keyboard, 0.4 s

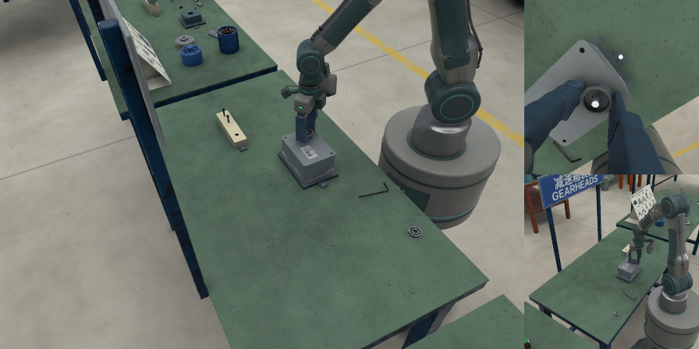R 94 800 965, 1 100 0, 51 0 86, 41. Base. Camera 1717, -5 72 70, 100 6 0

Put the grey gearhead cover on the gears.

> a1 f6 x9
